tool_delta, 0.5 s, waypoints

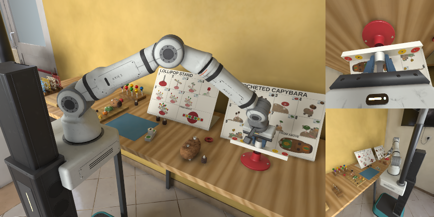R 406 530 784, 32 87 38, -77 1 64, 29. Base. Camera 631, 0 43 91, 100 1 0

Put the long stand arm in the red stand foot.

R508501514500500500471 B500500500
